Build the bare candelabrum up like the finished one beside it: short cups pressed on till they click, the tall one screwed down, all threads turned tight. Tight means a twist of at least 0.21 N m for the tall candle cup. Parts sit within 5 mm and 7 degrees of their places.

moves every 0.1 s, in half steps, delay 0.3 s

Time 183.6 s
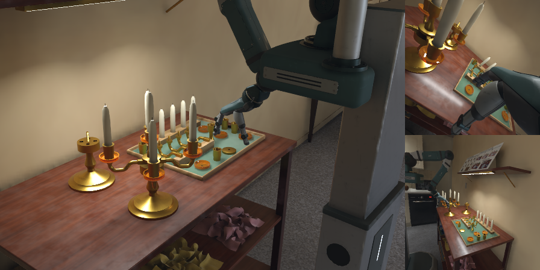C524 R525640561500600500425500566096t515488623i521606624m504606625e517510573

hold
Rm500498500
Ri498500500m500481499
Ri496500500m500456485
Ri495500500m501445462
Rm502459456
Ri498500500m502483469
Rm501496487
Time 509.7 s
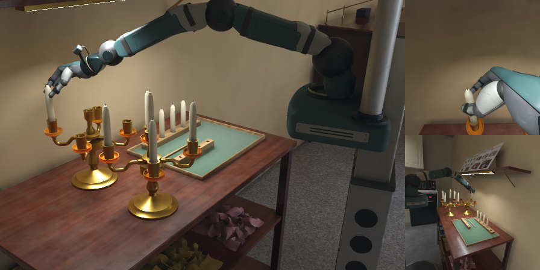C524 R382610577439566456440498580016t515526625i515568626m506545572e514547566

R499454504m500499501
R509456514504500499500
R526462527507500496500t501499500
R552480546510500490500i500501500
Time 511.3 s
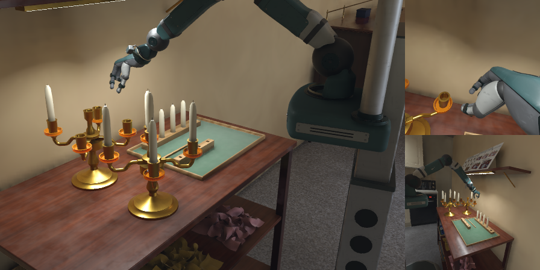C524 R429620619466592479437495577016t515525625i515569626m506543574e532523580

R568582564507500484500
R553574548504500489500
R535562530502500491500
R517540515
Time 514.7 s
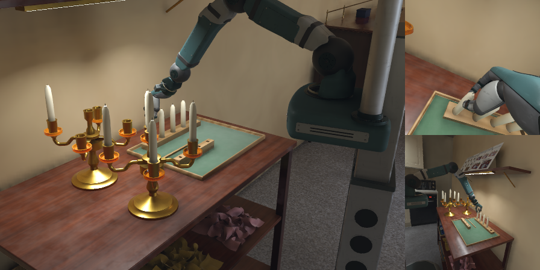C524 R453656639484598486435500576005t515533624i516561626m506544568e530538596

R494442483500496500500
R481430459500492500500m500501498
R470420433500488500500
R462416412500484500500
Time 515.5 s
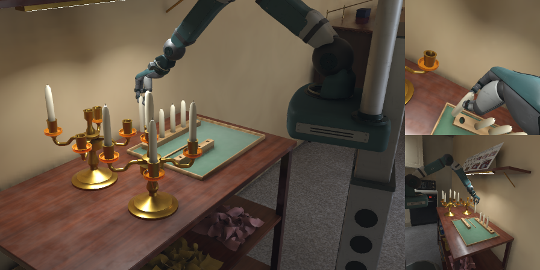C524 R445630622485598485426499568005t515532624i516560625m506545564e535521583

R451436390498480500500
R450440388498480500500
R450442386500480500500
R452444383500480500500
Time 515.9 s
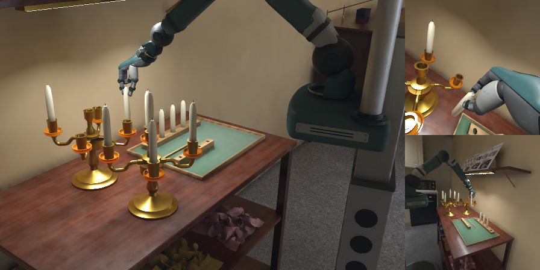C524 R435615599488598483417500556005t515532624i516560625m506545564e536515572

R452448383500480500500
R449452382498480500500
R449460382498482500500
R452472383498482500500
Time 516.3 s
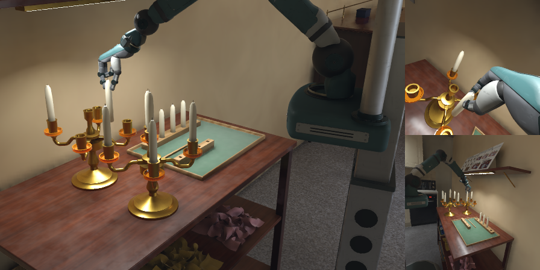C524 R425603576491598481410500543005t515532624i516560625m506545564e535514563

R456486397500484500500
R468508425500488500500
R483522455500494502500
R494516481498498502500
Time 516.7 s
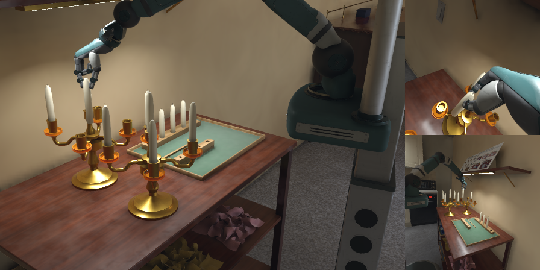C524 R415597555493598479405500532005t515532624i516560625m506545564e532517557

R499506494
R500500498
hold
hold
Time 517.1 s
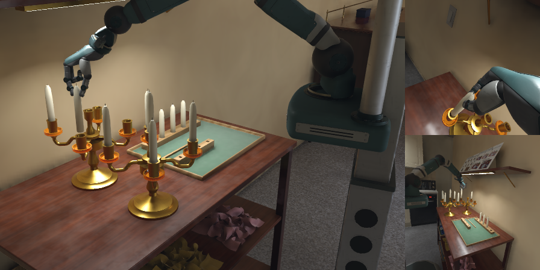C524 R412600547494598479404500528005t515532624i516560625m506545564e528521553

hold
R500498502
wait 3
R500502500
R500506500
R500510502
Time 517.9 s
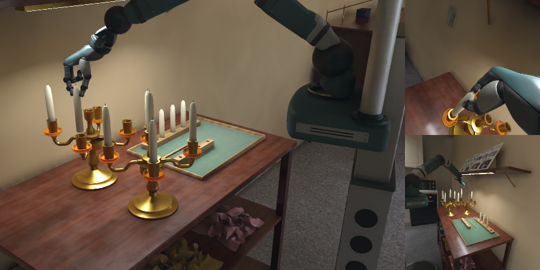C524 R412600547494598479404500528005t515532624i516560625m506545564e528521553

R500512502
R500512502500500498500
R500512500
R500512500
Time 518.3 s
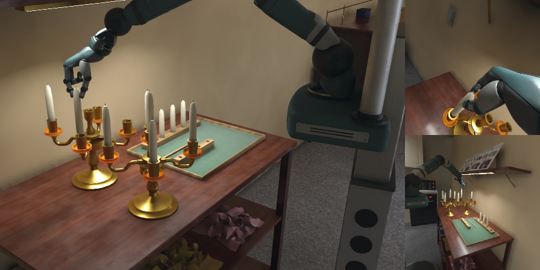C524 R412602547494598479404500528005t515532624i516560625m506545564e527522553

R500512500498502500500
R500512500
R500510502
R500510500
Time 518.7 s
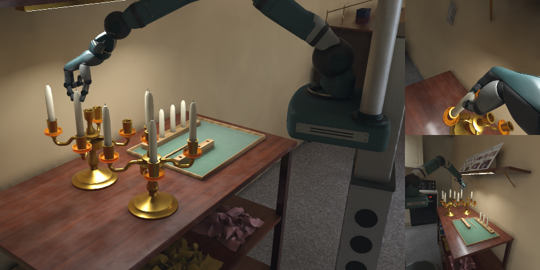C524 R412605547494597478404501529005t515532624i516560625m506545564e526523553

R500510500
R500512500
R500512502
R502512502
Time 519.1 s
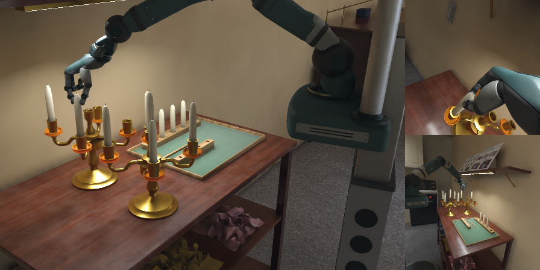C524 R412607547494597478404501529005t515532624i516560625m506545564e526524553

hold
R500502500
hold
hold
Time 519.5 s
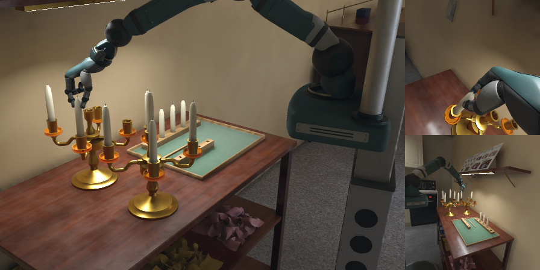C524 R412609547494597478404501529005t515532624i516560625m506545564e525524553

Rt501510497i501492497m500500499
Rt500504499i500497499
Rt500499500i500501500m500500501
Rt500497500i500502500m500500501
Rt500495500i500504500
Rt500494500i500506500m500500502
Rt500496500m500501504
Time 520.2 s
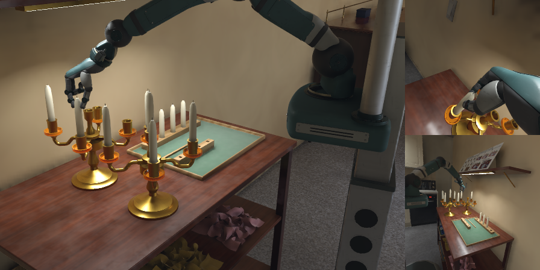C524 R412610547494597478404501529006t515532624i515562625m506545563e525525553

Rm500500505
hold
Rm500498505
Rm500498504
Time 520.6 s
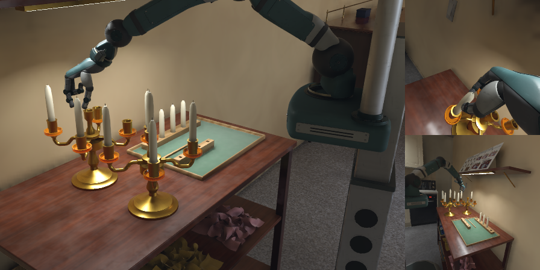C524 R412609547494597478404501529015t515526625i515567625m506545566e525525553

Rm500499504
hold
R500498500i500499500m500501502
R500486500
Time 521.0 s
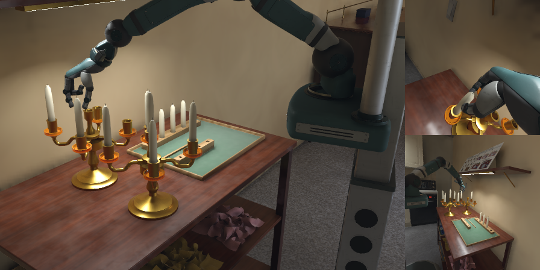C524 R412609547494597478404501529015t515526624i515569626m506543572e525525553

R498468500
R498458500
R498456502
R505460515504498501500
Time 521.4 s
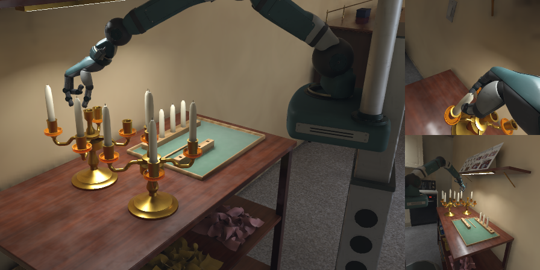C524 R412607547494597478404501529015t515526624i515568626m506544574e525524553

R515464534509494502500t500499500i499501500
R531478563515490505500
R543498589522488506500i500501500
R550516604528486507500
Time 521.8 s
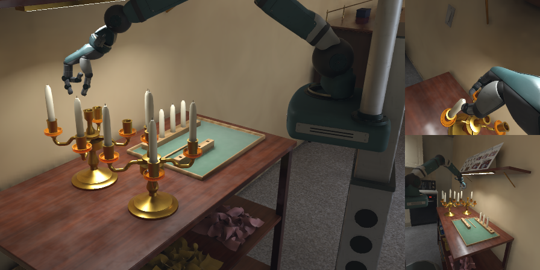C524 R413598550493598481404499527015t515526624i515568626m506544574e529520554

R553528610530484506500
R555536609531486504500
R553538610531488504500
R553542610531488504500
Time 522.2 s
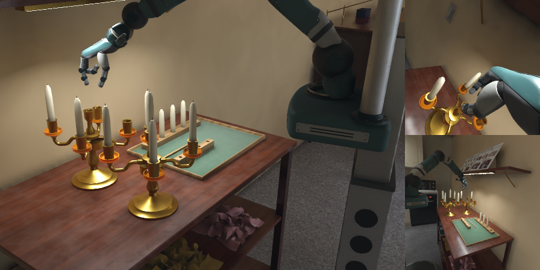C524 R421599568490599496402491518017t515525624i515569626m506544574e534514559

R553544610531488502500
R553548608533490499500
R553552608533490499500
R553554608532492498500
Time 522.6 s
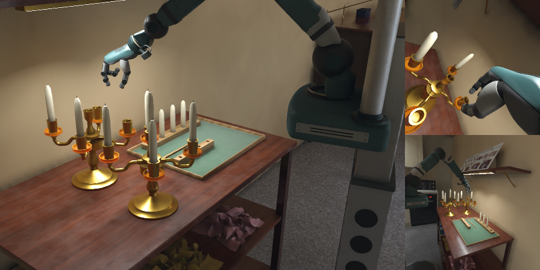C524 R434609594486597520401485504017t515525624i515569626m506544574e540511568

R552554606532492498500
R552558604532492496500
R550562604532494496500
R549564602531494494500
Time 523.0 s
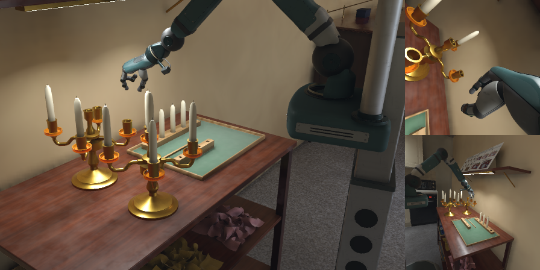C524 R445620617485590541401487494017t515525624i515569626m506544574e540513576

R549566598531494494500
R546572593529496492500
R542574583527496492500
R529566561519498494500
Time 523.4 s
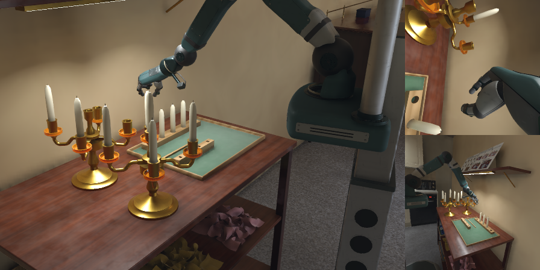C524 R455633638487579560401493487017t515525624i515569626m506544574e537521586

R517552535511498496500
R509532514
hold
hold
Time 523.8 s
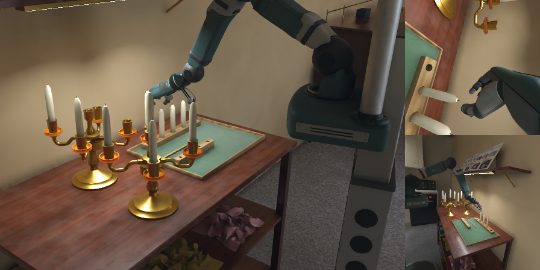C524 R462645651489570570401500485017t515525624i515569626m506544574e534530594

hold
R500518502500500502500
R500538502
R500544502
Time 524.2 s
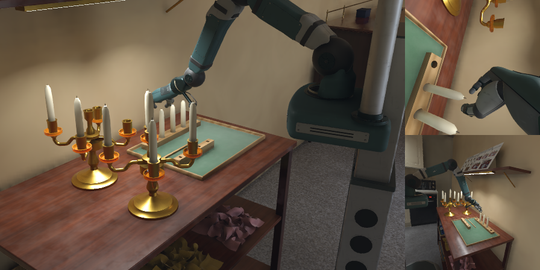C524 R462648652489569571401501485017t515525624i515569626m506544574e533533596

R500536500
R502520498
hold
R500500500
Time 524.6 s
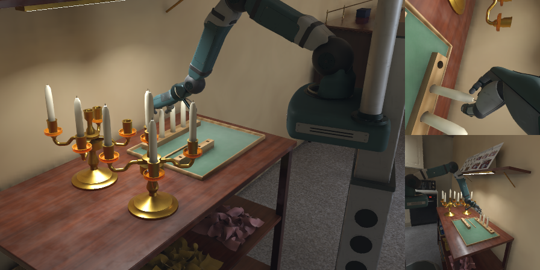C524 R462656653489569572401500485017t515525624i515569626m506544574e531539598

Rt501506500i500495500
hold
Rt500505500i500494500
Rt500504500i500494500
Rt500504500i500494500
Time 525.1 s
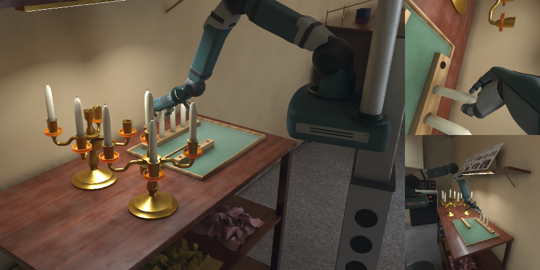C524 R462657653489569572401500485015t515526624i515568626m506544574e530540598

Rt500505500i501494500
Rt500503499i501496499
Rt500507497i501492497m500500497
Rt501510497i501490496
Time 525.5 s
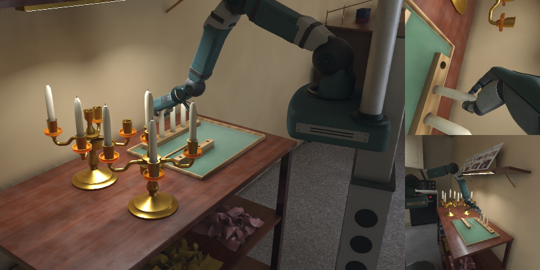C524 R462657653489569572401500485006t515531625i515561626m506544574e530540598

Rt501510497m500500497
Rt501512497i502490497m500500497
Rm500500497
Rm500500497
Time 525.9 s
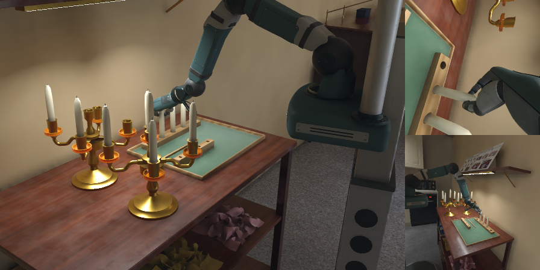C524 R462657653489569572401500485005t515532624i516560625m506544572e530540598

R500498500i501489497m500500497
R500482500m500500497
R500464500m500500497
R499452496
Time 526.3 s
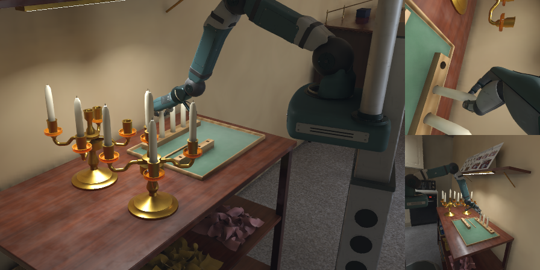C524 R462657653489569572401500485005t515533624i516560626m506544568e530540598

R496446489i502489496m500500497
R482430471500494500500
R468416452500490500500
R458410433500486500500
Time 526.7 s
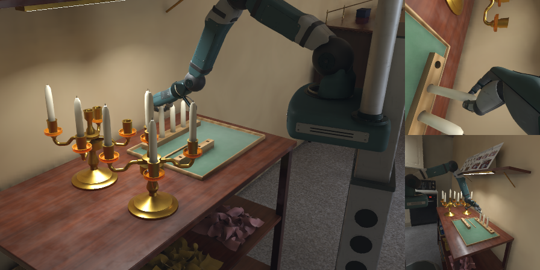C524 R462649652489569571401500485005t515532624i515560626m507544565e533533596

R451412422500484500500
R448416417500484500500
R446420415500482500500
R445422411500482500500
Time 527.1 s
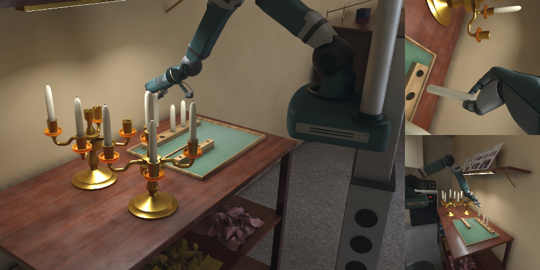C524 R455632641483569570403500477005t515532624i516560626m507544563e537520585

R443424410500482500500
R442428408500482500500
R440430408500482500500
R440432404498482500500
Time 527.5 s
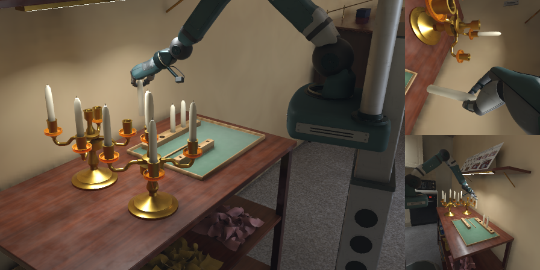C524 R443614623474569568407500464005t515532624i516560626m507544563e540512575

R439436402498482500500
R439440400500482500500
R439448400500482500500
R439460402500482500500
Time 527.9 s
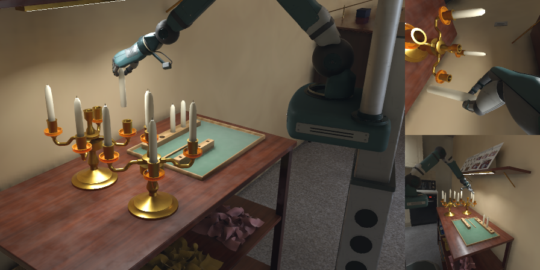C524 R430600603465569563412500452005t515532624i516560626m507544563e541509567

R445474411500484500500
R460498435500490500500
R476516460498494502500
R490516482
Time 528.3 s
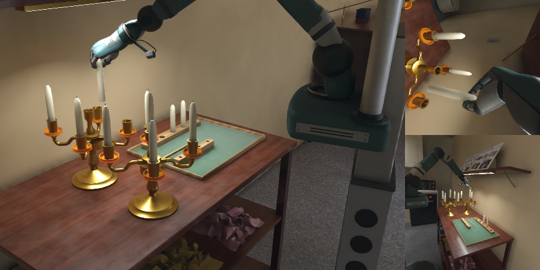C524 R417590583458569559419500441005t515532624i516560626m507544563e538511560

hold
hold
hold
R500500500
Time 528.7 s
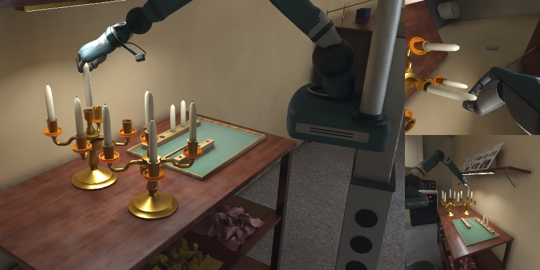C524 R412592576455569557421500438005t515532624i516560626m507544563e535513559

R498504500
R498508500
R498512500
R498512500
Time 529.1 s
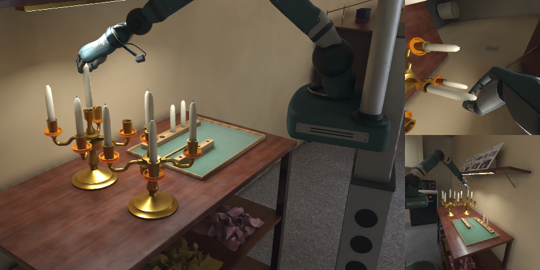C524 R412592576455569557421499438005t515532624i516560626m507544563e535513559

R498512500
R498512500
R498512500498502500500
R500510500
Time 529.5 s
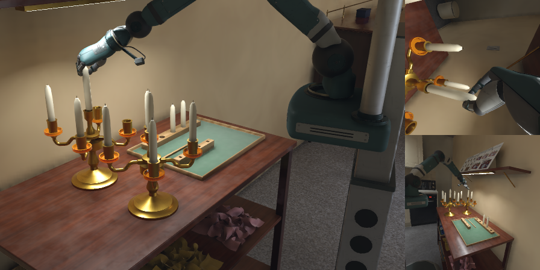C524 R411594576455569557421499438005t515532624i516560626m507544563e534514559

R500510500
R500510500
R500512500
R500512500
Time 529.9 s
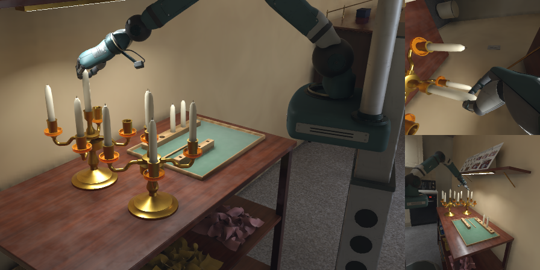C524 R411597576455569556421498439005t515532624i516560626m507544563e533516559

R500512500
R500510500
R502510500
R502506500
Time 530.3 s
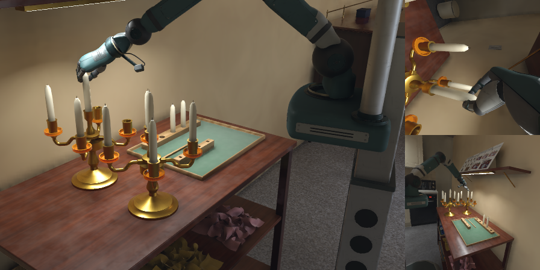C524 R411600576455569556421498439005t515532624i516560626m507544563e532517559

R500502500
hold
hold
Rt501509497i501491497m500501499
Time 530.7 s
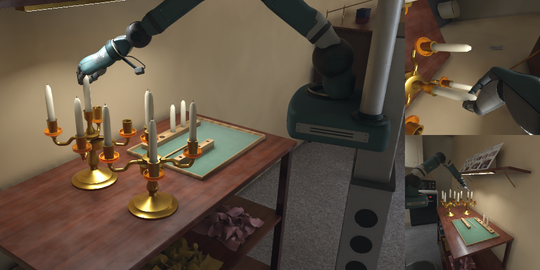C524 R411601576455569556421498439005t515532624i516560625m507544563e531517559

Rt501504499i501496499m500501500
Rt500499500i500501500m500499500
Rt500497500i500503500m500499501
Rt500496500i500504500
Rt500494500i499507500m500501503
Rt500496500m500500504
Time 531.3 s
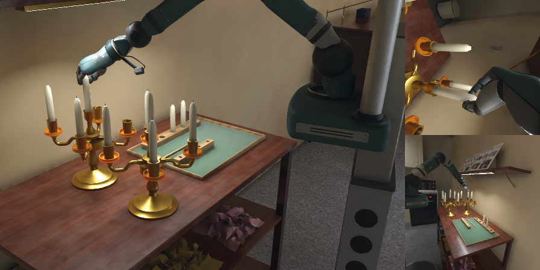C524 R411601576455569556421498439007t515530624i516562626m507544563e531517559

Rt500498500i499503500m500497505
Rm500499506
hold
Rm499501504
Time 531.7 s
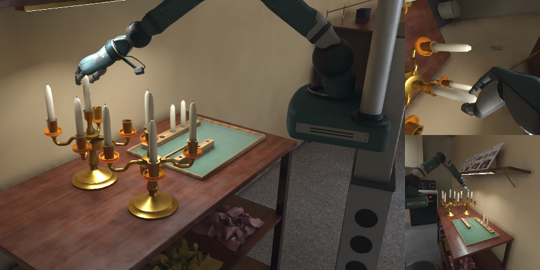C524 R411601576455569556421498439015t515526624i515568626m507543567e531517559

hold
Rm500500502
hold
Rm500501501
hold
